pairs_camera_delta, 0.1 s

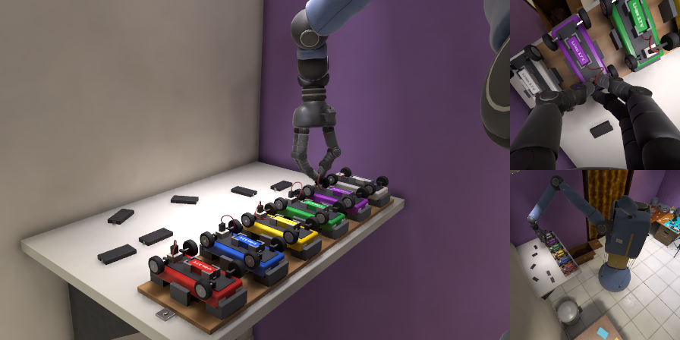R 154 4 1099, 5 99 15, -95 10 -31, 0, tips 0 -12 176, 15 10 178, -15 6 177. Base. Camera 1231, 3 -95 -31

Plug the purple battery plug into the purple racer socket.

position x=+0 y=+2 z=-1 rotation rx=-0.3 ry=+0.0 rz=+0.2 thumb thumb_x=+0 thumb_y=+4 thumb_z=-1 index index_x=+0 index_y=-3 index_z=-1 middle middle_x=+0 middle_y=+1 middle_z=+0
